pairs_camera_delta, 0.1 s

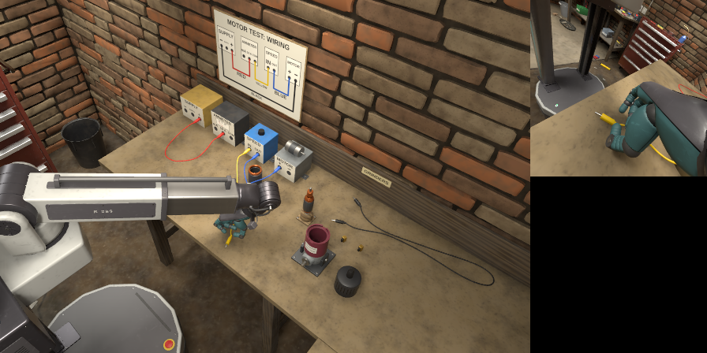R -115 193 1299, -8 79 61, -94 -26 22, 8, tips 17 29 104, 18 67 105, 6 36 87, -9 31 78, -18 32 70. Base. Camera 1957, 1 -68 -74

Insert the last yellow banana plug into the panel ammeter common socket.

position x=-1 y=+16 z=+4 rotation rx=-0.2 ry=+0.4 rz=+0.5 grip=-1 thumb thumb_x=+0 thumb_y=+0 thumb_z=-1 index index_x=+0 index_y=+0 index_z=+0 middle middle_x=+0 middle_y=+0 middle_z=+0 ring ring_x=+0 ring_y=+0 ring_z=+0 little little_x=+0 little_y=+0 little_z=+0 | base forward=+0 left=+0 turn_left=+0.0
